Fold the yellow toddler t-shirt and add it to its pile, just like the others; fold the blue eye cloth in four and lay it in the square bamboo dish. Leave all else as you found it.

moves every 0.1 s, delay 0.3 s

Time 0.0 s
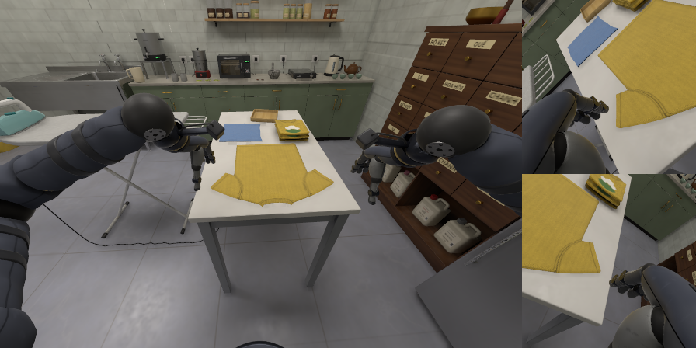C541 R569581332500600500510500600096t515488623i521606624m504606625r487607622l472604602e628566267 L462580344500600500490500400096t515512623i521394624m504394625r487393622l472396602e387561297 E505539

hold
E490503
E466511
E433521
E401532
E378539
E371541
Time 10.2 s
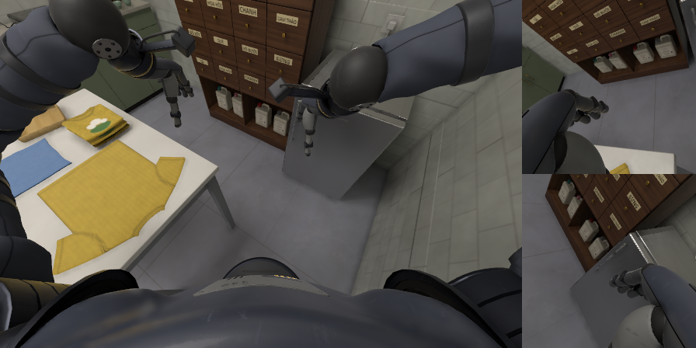C559 R529584329500600500501500600096t515488623i521606624m504606625r487607622l472604602e594496281 L452573343500600500499500400096t515512623i521394624m504394625r487393622l472396602e380554285 E500557

L499500499 B508499460
R498499499 B506499468
B504500478
L499500499 B503500487
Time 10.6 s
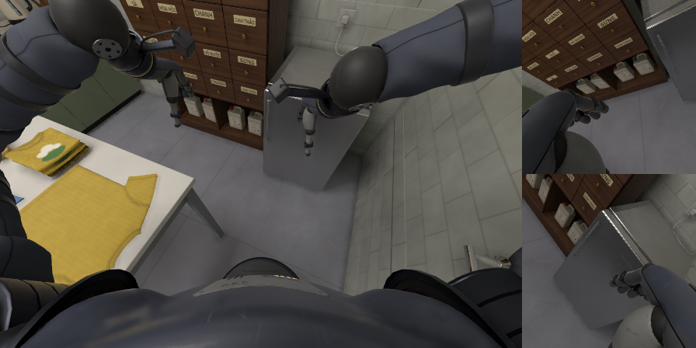C559 R529584329500600500501500600096t515488623i521606624m504606625r487607622l472604602e595496280 L452573343500600500499500400096t515512623i521394624m504394625r487393622l472396602e381554287 E500557

R499500500 L498499499 B503500495
R499500500 B506500499
L499500500 B515500501
B525500500
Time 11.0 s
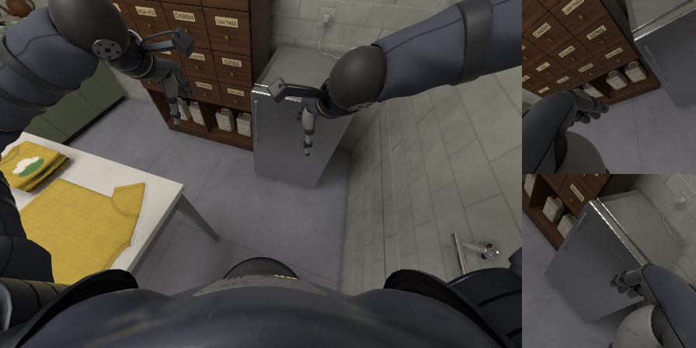C559 R529583329500600500501500600096t515488623i521606624m504606625r487607622l472604602e595496279 L452573343500600500499500400096t515512623i521394624m504394625r487393622l472396602e382554289 E500557

B535500500
B544500500
B551500500
B557500500
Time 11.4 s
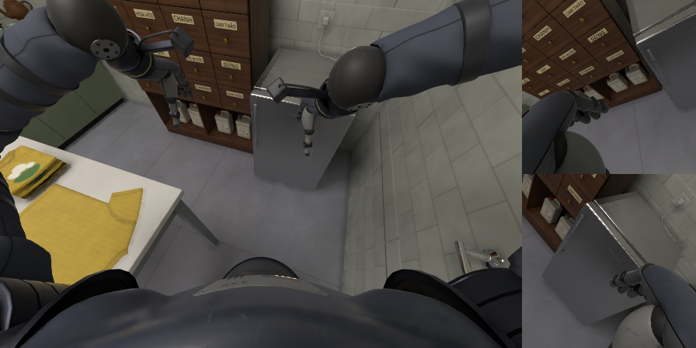C559 R529583329500600500501500600096t515488623i521606624m504606625r487607622l472604602e596496279 L452573343500600500499500400096t515512623i521394624m504394625r487393622l472396602e382555288 E500557

B562500499
B566500499
B569500499
B570500499
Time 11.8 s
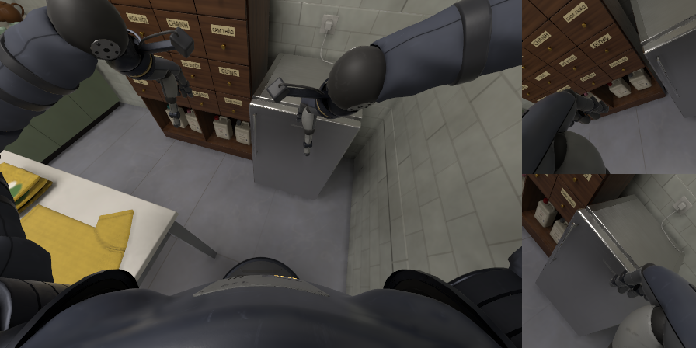C559 R529583329500600500501500600096t515488623i521606624m504606625r487607622l472604602e595496276 L452573343500600500499500400096t515512623i521394624m504394625r487393622l472396602e382554286 E500557

B569500498
B567500498
B564500498
B559500499
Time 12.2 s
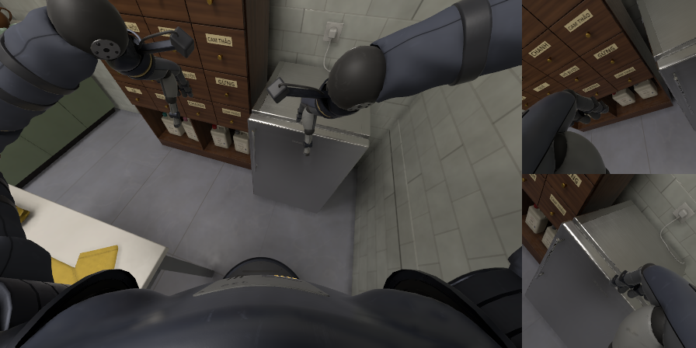C559 R529584329500600500501500600096t515488623i521606624m504606625r487607622l472604602e595496275 L452573342500600500499500400096t515512623i521394624m504394625r487393622l472396602e382554285 E500557

B552500499
B545500499
B537500499
B528500499
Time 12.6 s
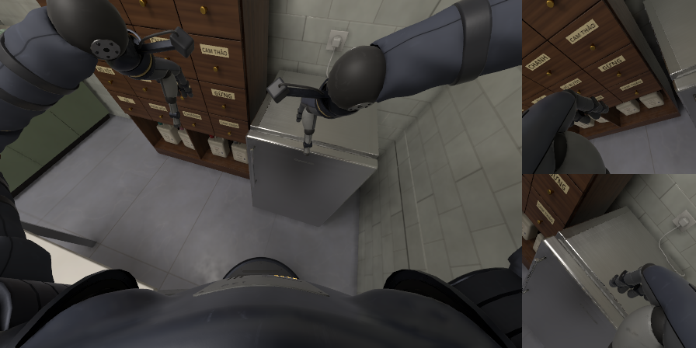C559 R529584329500600500501500600096t515488623i521606624m504606625r487607622l472604602e595496276 L452573342500600500499500400096t515512623i521394624m504394625r487393622l472396602e382554285 E500557

B518500500
B508500500
hold
hold
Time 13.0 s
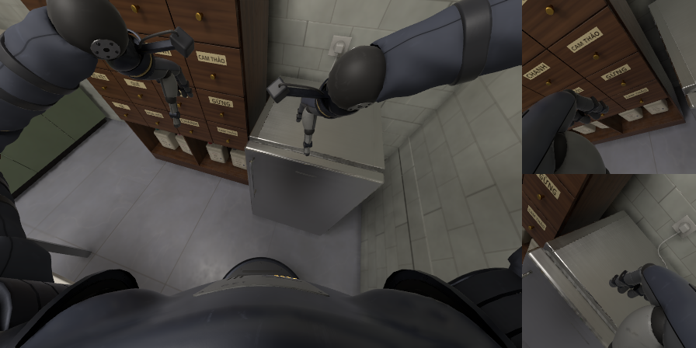C559 R529584329500600500501500600096t515488623i521606624m504606625r487607622l472604602e595496278 L452573342500600500499500400096t515512623i521394624m504394625r487393622l472396602e382554287 E500557

hold
hold
hold
hold
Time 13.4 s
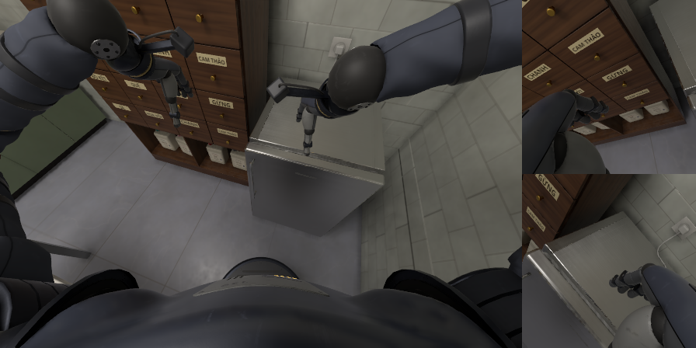C559 R529583329500600500501500600096t515488623i521606624m504606625r487607622l472604602e596496280 L452573343500600500499500400096t515512623i521394624m504394625r487393622l472396602e382554290 E500557

hold
hold
B502500503
B506500510
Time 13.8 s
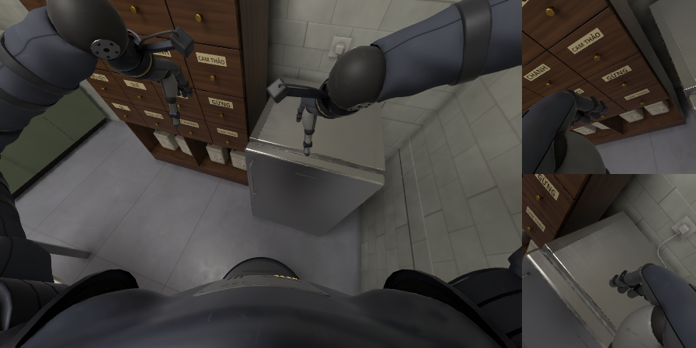C559 R529583329500600500501500600096t515488623i521606624m504606625r487607622l472604602e596496279 L452573342500600500499500400096t515512623i521394624m504394625r487393622l472396602e382554289 E500557

B510500518
B515500526
B520501534
R499500501 B525501542
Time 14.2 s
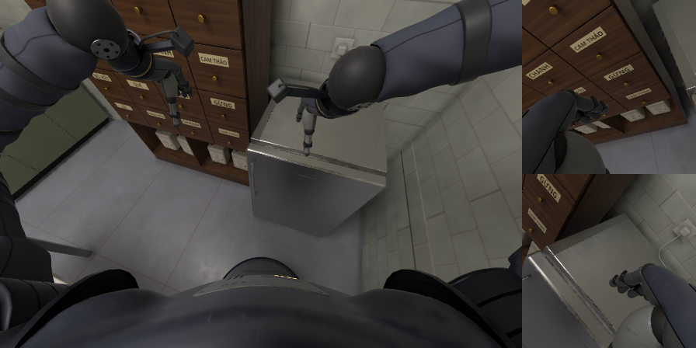C559 R529583329500600500501500600096t515488623i521606624m504606625r487607622l472604602e596496279 L452573343500600500499500400096t515512623i521394624m504394625r487393622l472396602e382554290 E500557

L498501501 B528501548
B532502555
R499500501 L499500500 B536502562
R498500501 B539502565
